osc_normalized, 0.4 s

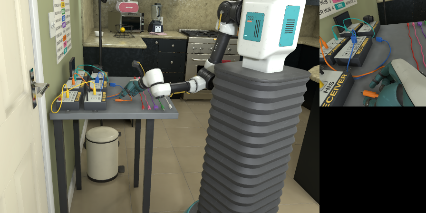R 420 -460 888, 64 -35 -69, -48 -88 0, 10, tips 15 29 124, 15 64 125, 6 44 74, -10 40 66, -22 39 60. Base. Camera 1056 767 1338, -55 -76 -34, -82 56 6

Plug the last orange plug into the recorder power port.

[0.005, -0.055, -0.101, -0.007, -0.017, -0.001, 0.79, 0.000, 0.000, 0.000, 0.000, 0.000, 0.000, 0.000, 0.000, 0.000, 0.000, 0.000, 0.000, 0.000, 0.000, 0.000, 0.000, 0.000, 0.000]
